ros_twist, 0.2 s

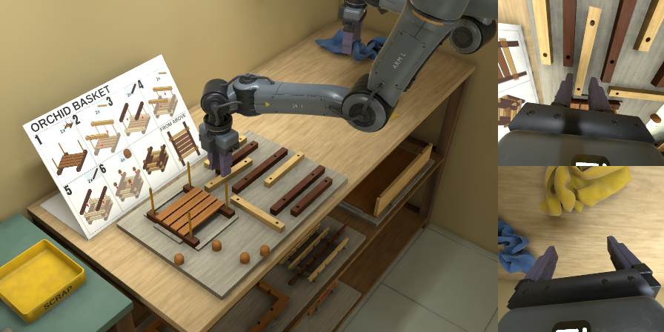R 335 -375 174, 0 0 -100, 0 100 0, 94. L 495 222 66, 0 0 -100, -94 34 0, 31. Base. Camera -20 1189 958, 32 -71 -63, -91 -41 0

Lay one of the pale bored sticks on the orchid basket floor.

right_twist: {linear: {x: 0.000, y: 0.000, z: 0.000}, angular: {x: 0.00, y: 0.00, z: 0.00}}
right_gripper: {position: 0.094}
left_twist: {linear: {x: 0.000, y: 0.002, z: -0.020}, angular: {x: 0.00, y: 0.00, z: 0.00}}
left_gripper: {position: 0.031}
cmd_vel: {linear: {x: 0.000, y: 0.000}, angular: {z: 0.00}}
